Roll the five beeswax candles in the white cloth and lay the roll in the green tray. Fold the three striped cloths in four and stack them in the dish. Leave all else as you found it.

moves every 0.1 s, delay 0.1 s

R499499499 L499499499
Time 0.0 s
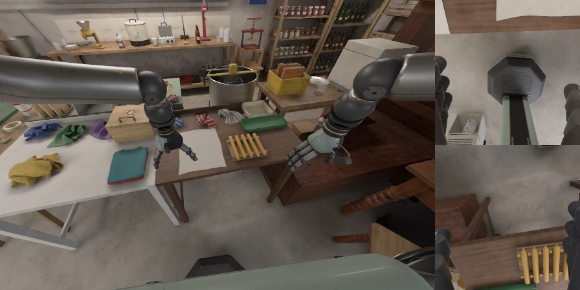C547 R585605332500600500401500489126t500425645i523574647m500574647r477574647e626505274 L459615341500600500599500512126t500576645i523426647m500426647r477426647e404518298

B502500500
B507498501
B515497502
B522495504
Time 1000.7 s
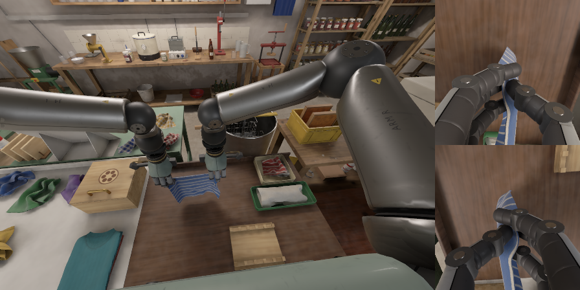C547 R500628331504600501512500401000t500497644i523495643m500514649r477498644e564526324 L452628325497600500488499599000t500507645i523505644m500489649r477501645e394527295

R500509496 L501508496499500501500
R501509493 L501508493
R502508489 L502507489
R502507487 L502507487
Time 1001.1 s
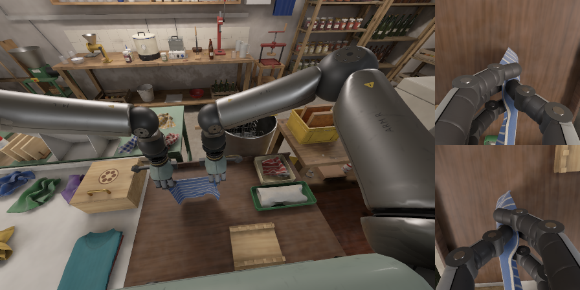C547 R500632329504600500512500401000t500497644i523495643m500514649r477498644e564528325 L452632323496600499489500599000t500507645i523505644m500489649r477502645e395529296

R501507486 L502506487
R501507486 L502506486
R502506486 L502506487
R503506487 L502506487
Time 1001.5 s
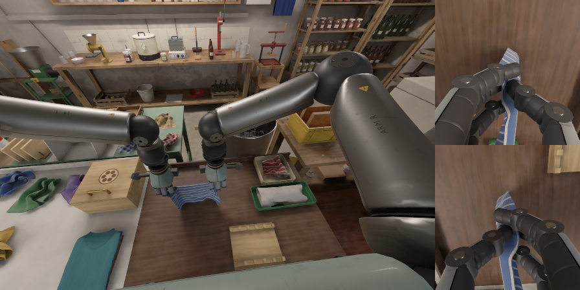C547 R501636324504600501512500401000t500497644i523495643m500514649r477497644e563531326 L453635318496600499488500599000t500507645i523505644m500489649r477502645e394531296

R503507487 L502507487
R502508488 L502508487
R502509488 L502508488
R502509488 L501509488
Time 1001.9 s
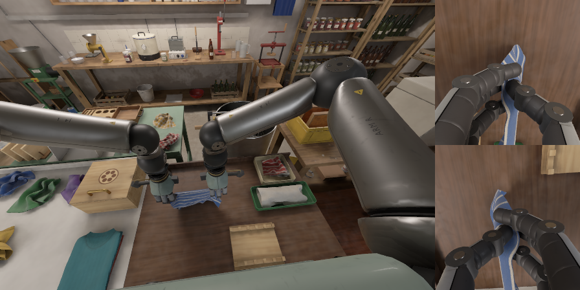C547 R501639319504600501512500401000t500497644i523495643m500514649r477497644e563533326 L453639313496600499488500599000t500507645i523505644m500489649r477502645e394533297

R502509488 L501510488
R502510489 L502510489e503505503
R502510490 L502509490
R502510489 L502509490
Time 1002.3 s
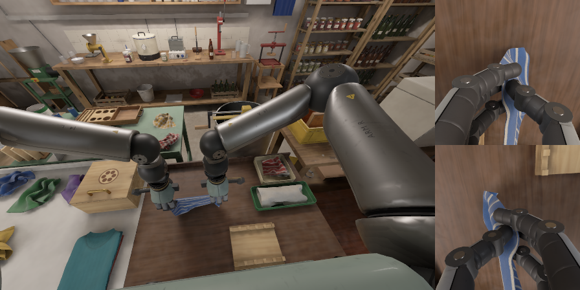C547 R502644314504600501512500401000t500497644i523495643m500514649r477497644e562537327 L454644308496600499488500599000t500507645i523505644m500489649r477502645e395536298

R502510489 L501510489
R502510489 L501510489
R502510490 L502510489
R502510490 L502510490
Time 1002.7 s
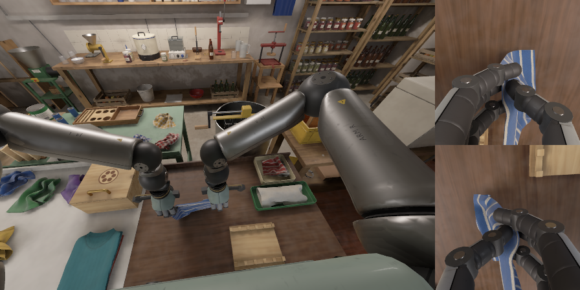C547 R502649310504600501512500401000t500497644i523495643m500514649r477497644e560541328 L454648304496600499488500599000t500507645i523505644m500489649r477502645e395540299

R502510490e496506501 L502510490
R502511490e496506501 L501510490
R502510490 L501510490
R501509490 L501509490
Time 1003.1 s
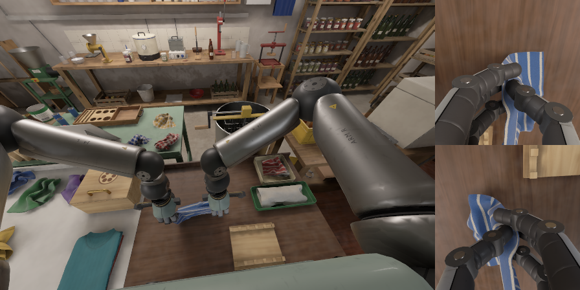C547 R503654306504600501512500401000t500497644i523495643m500514649r477497644e558544328 L454653300496600499488500599000t500507645i523505644m500489649r477502645e396544300

R501507492 L501507492
R502506494 L501505494
R502504496 L502503495
hold
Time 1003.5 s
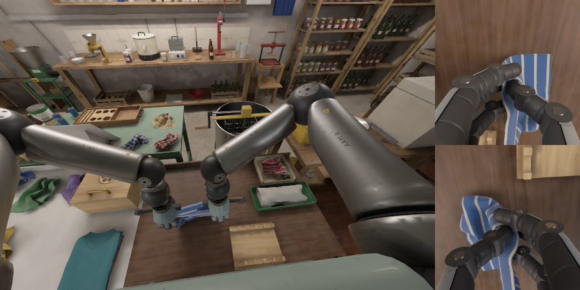C547 R503657303504600500512500401000t500497644i523495643m500514649r477497644e557546328 L455657297496600499488500599000t500507645i523505644m500489649r477502645e397546301

R501500498 L500500498
hold
hold
hold
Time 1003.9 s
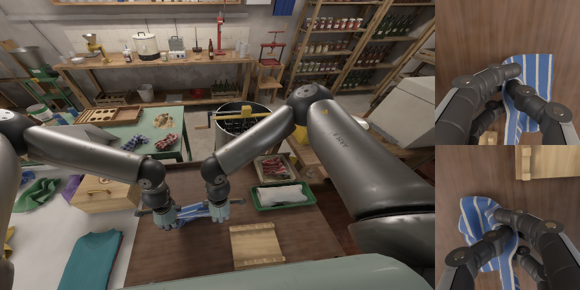C547 R503657303504600501512500401000t500497644i523495643m500514649r477497644e557547328 L455657297496600499488500599000t500507645i523505644m500489649r477502645e397546301

hold
R500497501500499500500 L501498501500501499500
R500495502500497500500 L500496502501502499500
R500493504500495499500 L500493504501504499500
R500492506500494498500 L500491505501506498500
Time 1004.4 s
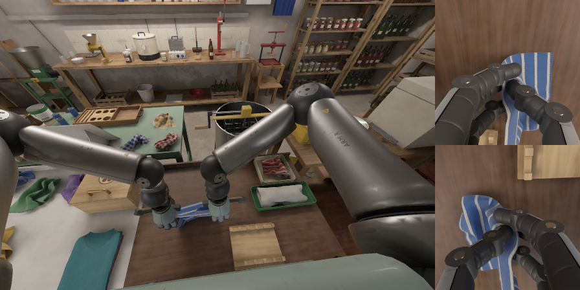C547 R503656304504600501516500401000t500497644i523495643m500514649r477497644e557545328 L455656298497600500492500600000t500507645i523505644m500489649r477502645e395545300

R500490507500493497500 L499490507501507497500
R499489508499492497500 L499489508500508497500
R499488508499492498500 L499489508500509498500
R500488508500491498500 L499488509501509498500e492489493
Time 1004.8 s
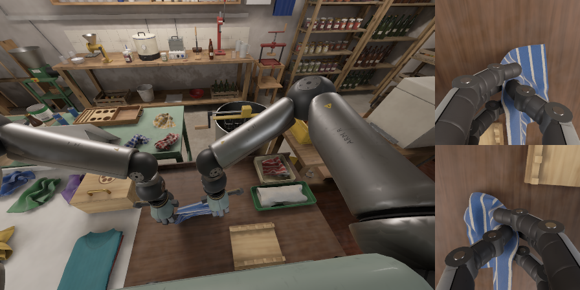C547 R503651308508600500527498404000t500497644i523495643m500514649r477497643e555541328 L454651302501600501504499600000t500507645i523505644m500489649r477503645e391542297

R500488508500491497500 L500488508501508497500e492489492
R500488509499492497500 L500488508501508497500
R499488508499492497500 L499489508501509498500
R500488508500491498500 L499489508501508498500
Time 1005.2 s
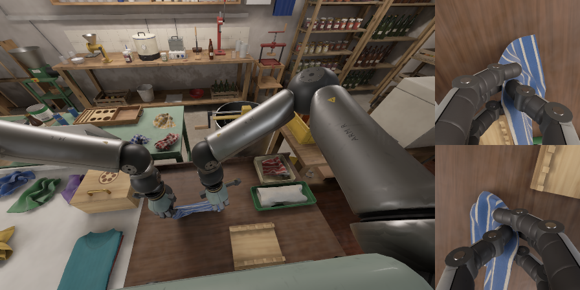C547 R502646312513599501540496408000t500497644i523495643m500514649r477497643e553536327 L454646306505600502517498599000t500506645i523505644m500489649r477503645e388538293

R500489509500492498500 L499488508501507497500
R500489509500493498500 L500489508501507498500
R500489508500494498500 L500489509500506498500
R500489508499495498500 L500489510500505498500
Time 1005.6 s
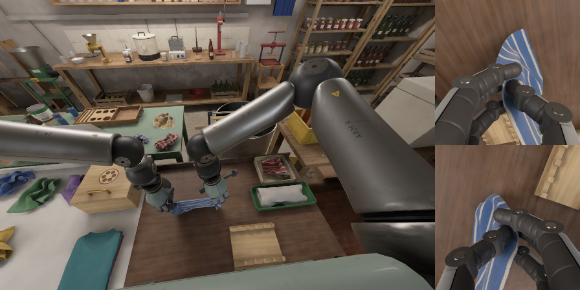C547 R502642316515599502550494413000t500497644i523495643m500514649r477496643e552532326 L453642310509600502527496596000t500506645i523505644m500489649r477503645e385535290

R500489509500496499500 L499489509500504499500
R500489509500497499500 L499489509500503500500
R500489510 L500489509501502500500
R500489510 L500490509
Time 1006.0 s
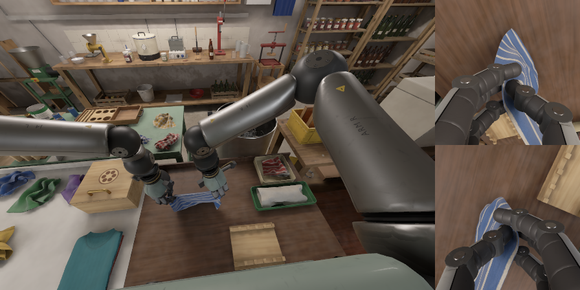C547 R501637320517599502553493416000t500497644i523495643m500514649r477496643e552528325 L453637314511599501532495595000t500506645i523505644m500489649r477503645e384533289

R500490509 L499490509
R500490509 L499489509
R500489510e500491497 L500489510500500500500
R501489510 L500490509
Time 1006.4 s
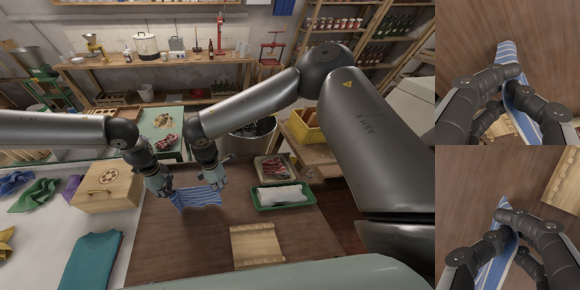C547 R501632325517599502553493416000t500497644i523495643m500514649r477496643e552525324 L452633319511599501532495595000t500506645i523505644m500489649r477503645e384531288

R501490509 L500490510
R500490509 L500490509
R500491509e498493497 L499490509
R500492507e497490496 L499491507
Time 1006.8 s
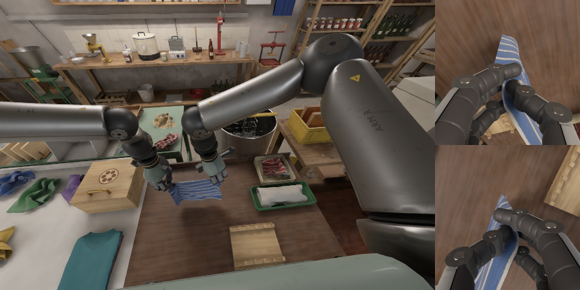C547 R500628329517599502553493416000t500497644i523495643m500514649r477496643e552521322 L451628324511599501532495595000t500506645i523505644m500489649r477503645e385528288

R501493505e497490496 L500493505
R501495503e497492497 L501495503
R501497501e498496498
hold
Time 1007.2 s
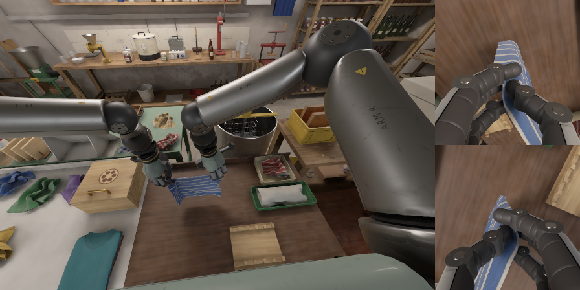C547 R500626331517598502553493416000t500497644i523495643m500514649r477496643e551518321 L451627325511599501532495595000t500506645i523505644m500489649r477503645e386528288

hold
hold
hold
hold
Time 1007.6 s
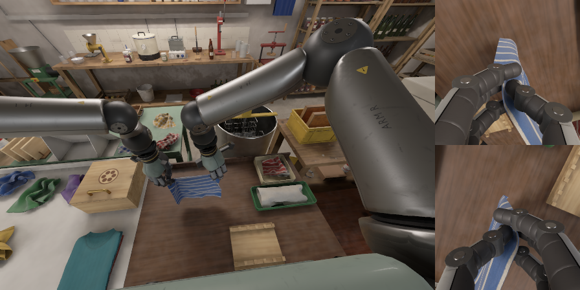C547 R500626331517598502553493416000t500497644i523495643m500514649r477496643e551518321 L451626325511599501532495595000t500506645i523505644m500489649r477503645e386527288

hold
hold
hold
hold
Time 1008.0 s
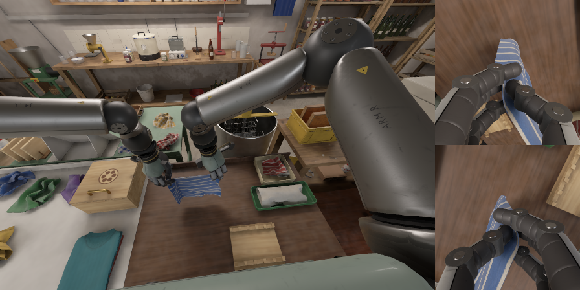C547 R500626331517599502553493416000t500497644i523495643m500514649r477496643e551518321 L451626325511599501532495595000t500506645i523505644m500489649r477503645e386527288

hold
hold
R502500499
hold
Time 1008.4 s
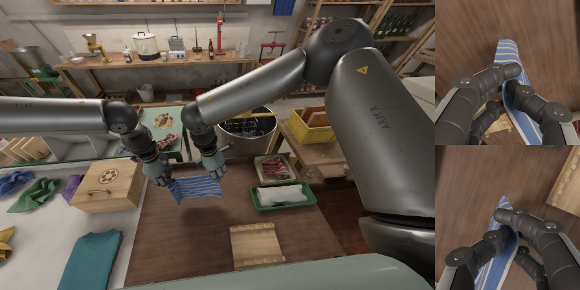C547 R500626331517599502553493416000t500497644i523495643m500514649r477496643e551518321 L451627325511599501532495595000t500506645i523505644m500489649r477503645e386527288

L502499499
R502499499
L501499499
hold
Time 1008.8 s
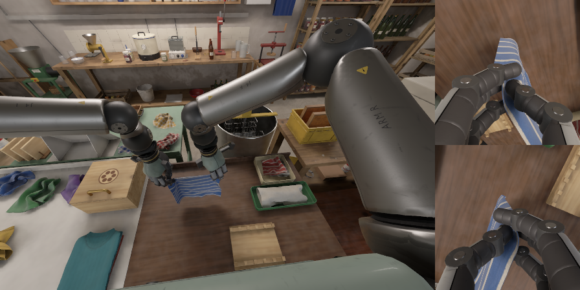C547 R500626331517598502553493416000t500497644i523495643m500514649r477496643e551518321 L452626325511599501532495595000t500506645i523505644m500489649r477503645e386527288

hold
hold
hold
hold
hold
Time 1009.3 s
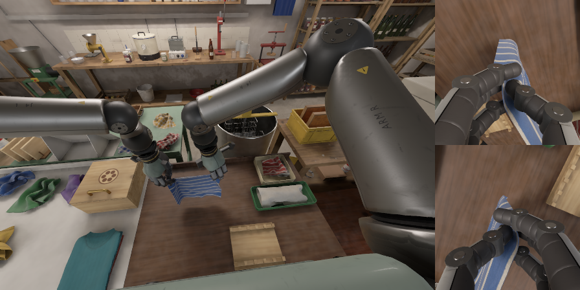C547 R500626331517598502553493416000t500497644i523495643m500514649r477496643e551518321 L451626325511599501532495595000t500506645i523505644m500489649r477503645e386527288

hold
hold
hold
hold
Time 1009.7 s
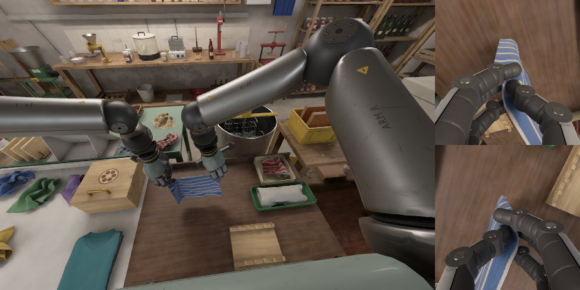C547 R500626331517598502553493416000t500497644i523495643m500514649r477496643e551518321 L451626325511599501532495595000t500506645i523505644m500489649r477503645e386527288

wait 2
L501499499500500501500
R502500499 L501500499500500502500
R502501499 L502500499500500504500
L502500499499500506500e515493511
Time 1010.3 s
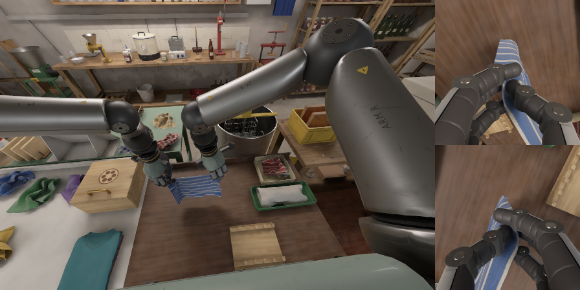C547 R500627331517598502553493416000t500497644i523495643m500514649r477496643e552518321 L452627326509600501532496595000t500506645i523505644m500489649r477503644e388527290

R501501499500499500500 L502500500499500507500
R501502499 L502501500500500508500
R501502499 L501502499499500508500
R501501499 L501501498499500507500
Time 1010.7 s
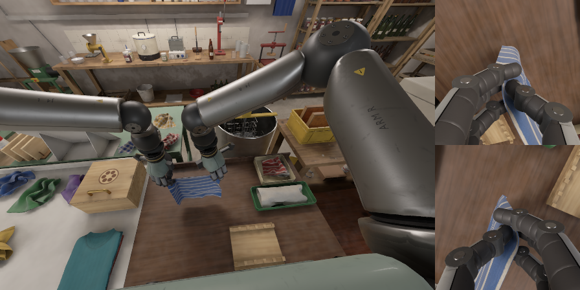C547 R500628331517598502554492416000t500497644i523495643m500514649r477496643e551519321 L452628326498600500532501595000t500506645i523505644m500489649r477503644e396524295

R501501498 L502501498499501507500
R501501498 L502501499500501506500
L501501499500500505500
R501500499
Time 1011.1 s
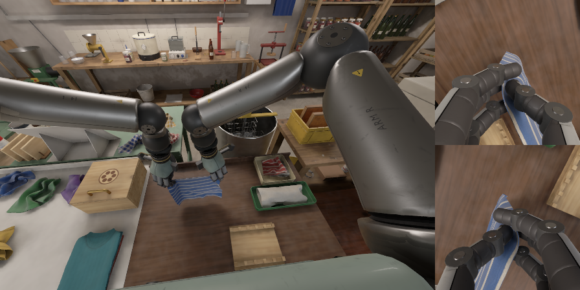C547 R500629331517598502554492416000t500497644i523495643m500514649r477496643e551519321 L452628326488599499533505594000t500506645i523505644m500489649r477503644e402523299

L501500499500500501500
hold
hold
hold
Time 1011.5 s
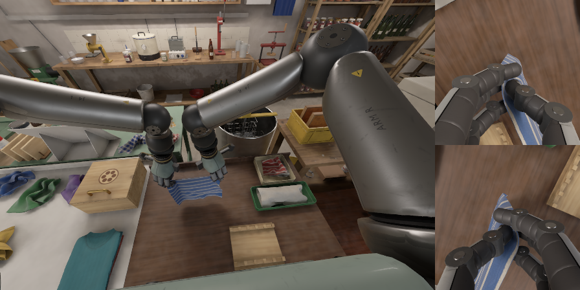C547 R500629331517598502554492416000t500497644i523495643m500514649r477496643e551519321 L452629326486599499532506594000t500506645i523505644m500489649r477503644e403523299

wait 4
R501502499 L500501498
R501505498 L500504497
R501507496 L501507496
R501509494 L502509494
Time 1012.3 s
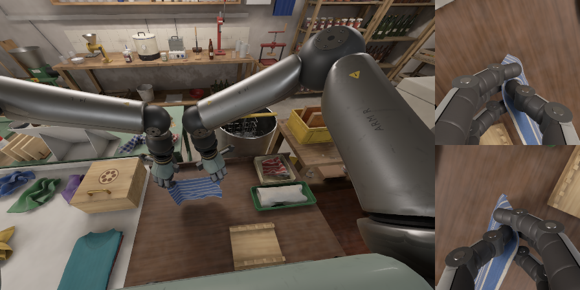C547 R500631331517598502554492416000t500497644i523495643m500514649r477496643e550521322 L452631325486599499532506594000t500506645i523505644m500489649r477503644e403525300

R502509491 L502509490
R502508487 L502508487
R502507485 L502507485
R502507484 L502507484
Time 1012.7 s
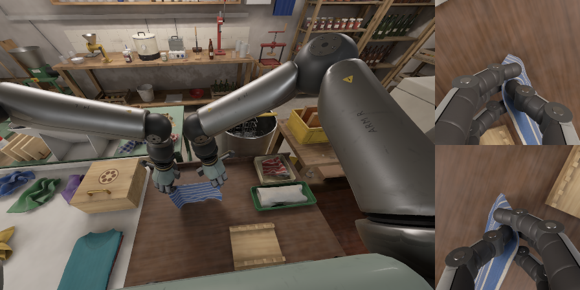C547 R501635326517598502554493416000t500497644i523495643m500514649r477496643e550523323 L452635320486599499532506594000t500506645i523505644m500489649r477503644e403527300

R502507484 L502506485
R503508485 L502507485e502504502
R503508486 L502508486e502503502
R502509487500500501500 L502509486499500499500
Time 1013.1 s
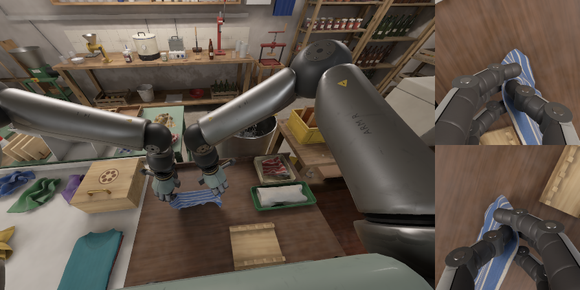C547 R501638320517598502554493416000t500497644i523495643m500514649r477496643e550526324 L453638314486599499532506594000t500506645i523505644m500489649r477503644e403529301

R502510487 L502509487
R502511487 L501510487500500499500
R502511487500500501500 L501511487501500499500
R502511488 L502511488501500498500
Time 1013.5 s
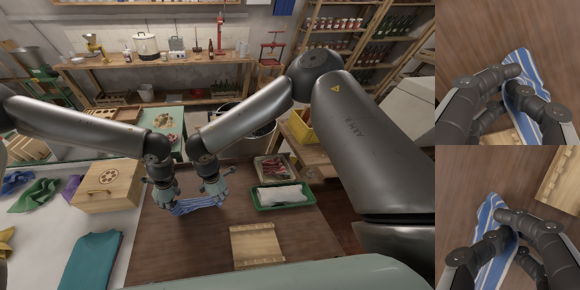C547 R502643315516599502554493416000t500497644i523495643m500514649r477496643e549529325 L454643309488599499532505594000t500506645i523505644m500489649r477503644e402532302

R503511488 L502511488500500498500
R503511488500500501500 L502511488
R502512488 L501511489500500498500
R502512489500500501500 L502511489
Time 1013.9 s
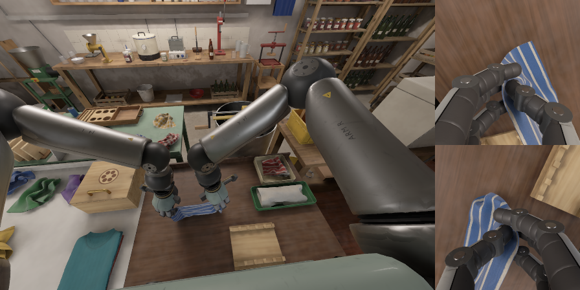C547 R502649310515599502554494416000t500497644i523495643m500514649r477496643e548533326 L454649304491600499533504594000t500506645i523505644m500489649r477503644e400537302

R502511489500500501500e497507501 L502511488501500498500
R502511489500500502500 L502511488501500497500
R503511488 L501511488
R503511488500500501500 L501511488500500498500
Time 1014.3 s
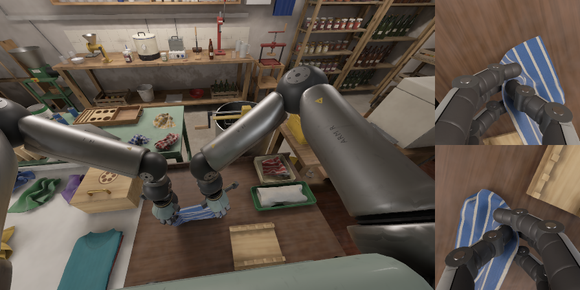C547 R503654305513599502554495416000t500497644i523495643m500514649r477496643e547537326 L455654300494600499533502594000t500506645i523505644m500489649r477503644e399542302

R502511488500500501500 L502511487501500498500
R502511487501500501500 L501510487501500498500
R503510486501500501500 L501510487501500498500
R503509487501500501500 L502509487502500498500
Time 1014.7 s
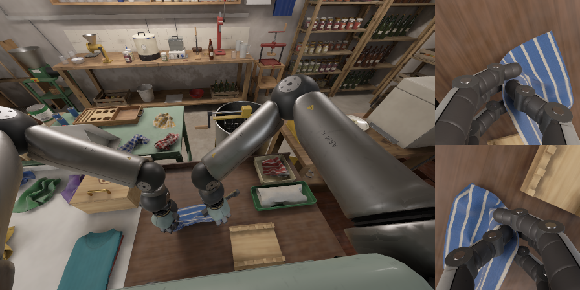C547 R504659300512599503554496416000t500497644i523495643m500514649r477496643e545542326 L455659294497600501533500594000t500506645i523505644m500489649r477503644e397547301

R503510487501500501500 L502509486e493521496
R503510486502500501500 L502509486502500499500
R502509486502500501500 L502509486502500498500
R502509486502500501500 L502508486502500498500
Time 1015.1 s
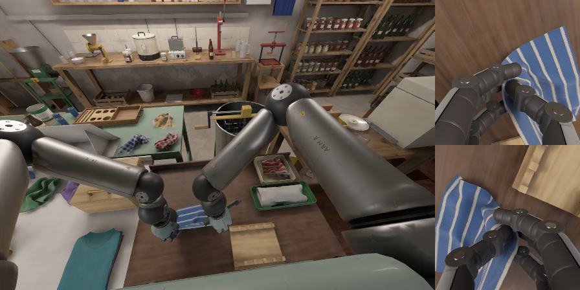C547 R504663295510599505554499416000t500497644i523495643m500514649r477496643e542546326 L456663289499600503533497594000t500506645i523505644m500489649r477503644e395554300

R503509486 L502509486502500499500e496518496
R503509486501500501500 L502509487502500499500e492523493
R503509486502500501500 L502509486502500499500e492521493
R503509486 L502509486502500498500e496515494
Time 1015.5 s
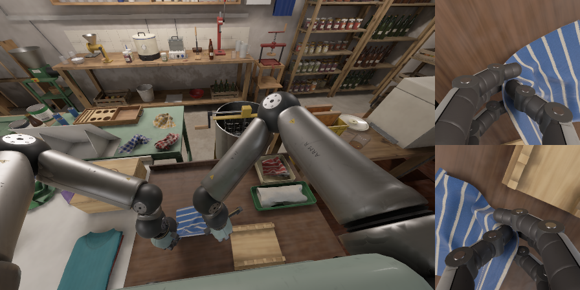C547 R505668289509599507554501416000t500497644i523495643m500514649r477496643e538551326 L456668283501600506533494594000t500506645i523505644m500489649r477503644e393563298

R503509486502500501500 L502509486e497512496
R503510487502500501500 L502509486502500499500e495520492
R503510487502499501500e494517497 L502509487503500499500e493524488
R503511487503500501500e499524496 L501510487503500499500e496521490
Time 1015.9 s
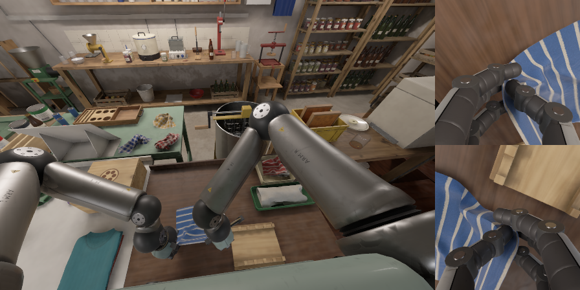C547 R506673284508599510554504416000t500497644i523495643m500514649r477496643e534557324 L457672278503600509533490594000t500506645i523505644m500489649r477503644e391571295

R503511487504500501500e494523496 L502510487504500500500e500517496
R502511488504500501500 L503511488504500500500e502517496
R502510490504500501500 L502511489504500500500e500518493
R502509492504500500500 L501509491504500500500e499516492
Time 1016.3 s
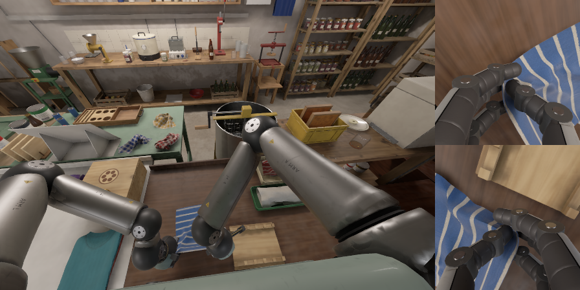C547 R506677279507599515554510416000t500497644i523495643m500514649r477496643e529566322 L458677273503599515533485593000t500506645i523505644m500489649r477504644e392579293

R502507493503500500500 L502506493e498514491
R502505495 L502504495502500500500e497512491
R502502497 Le498506494
hold
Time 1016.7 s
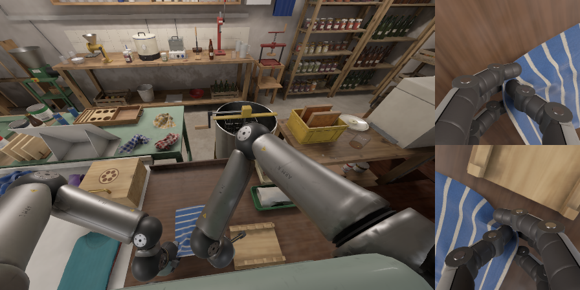C547 R507680277507598518554512416000t500497644i523495643m500514649r477496643e526569320 L458680271503598518533482593000t500506645i523505644m500489649r477504644e392585290

hold
hold
hold
R501497501499500500500 L500497500499500500500
R501495502497500500500 L500495502497501500500
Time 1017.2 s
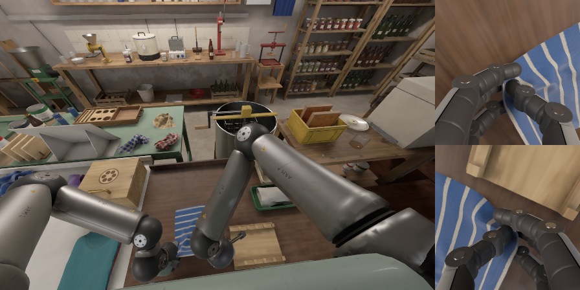C547 R507680277507598518554511417000t500497644i523495643m500514649r477496643e527568320 L458679271503598518533482593000t500506645i523505644m500489649r477504644e391584290

R501494504495499500500 L501493505495501500500
R501492506494500500500 L500492506493500500500
R500490508493500501500 L499490508492500499500
R499489510492500501500 L499490510493500499500
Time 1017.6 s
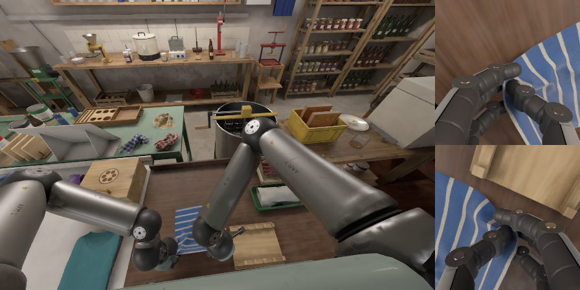C547 R506677279507599510554505416000t500497644i523495643m500514649r477496643e535564324 L458676273504600509533490594000t500506645i523505644m500489649r477504644e389578290

R499490510493500501500 L499490511494500500500
R499490511494500501500 L499491511494500500500
R499491512494500501500 L499492512494500499500
R500492513495500501500 L499492512495500499500
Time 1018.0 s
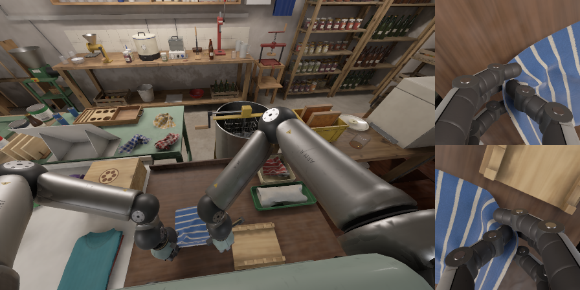C547 R505672284506600500554497416000t500497644i523495643m500514649r477496643e545558327 L457673278505600499533499594000t500506645i523505644m500489649r477504644e386572290

R499493513496500501500 L499493513496500500500
R499495513496500501500 L499494514496500500500
R500496513496500501500 L499496513496500500500
R499496514496500501500 L499496514497500500500
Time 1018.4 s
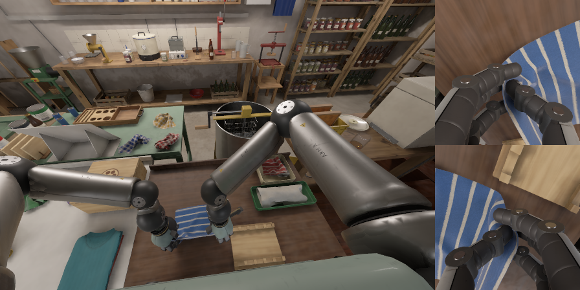C547 R505670290505600493554492416000t500497644i523495643m500514649r477496643e552555328 L456670284506600492533505594000t500506645i523505644m500489649r477504644e385568291

R499498514496500501500 L499498514496500500500
R499499514496500501500 L498499514496500499500
R499499514496500501500 L498499514496500499500
R499499515496500501500 L498500514496500500500
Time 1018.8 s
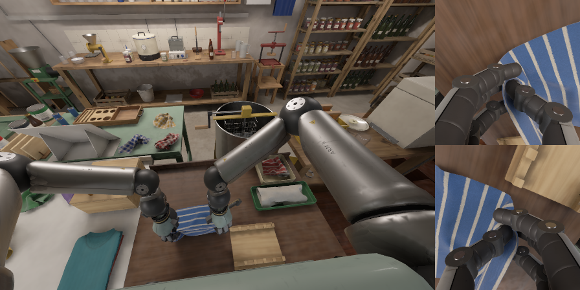C547 R504669296504599487555487417000t500497644i523495643m500514649r477496643e557554328 L455669291507599487533510594000t500506645i523505644m500489649r477504644e385567291

R500500513496500501500 L499500512496500500500
R500501511496500501500 L499500510497500500500
R500500508 L499500508498500500500
R500500504499500500500 L500500505498500500500
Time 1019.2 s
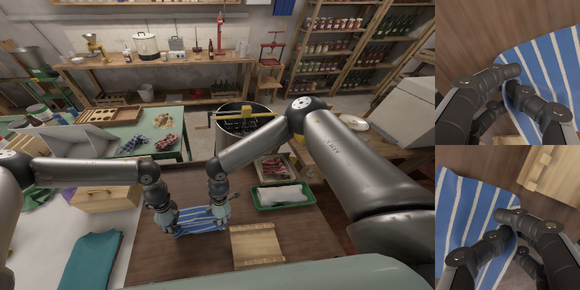C547 R503669302503598481555482418000t500497644i523495643m500514649r477496643e559554328 L454669296507598481533516593000t500506645i523505644m500489649r477504644e387566292

R501500502
L500499500
R501499499
hold
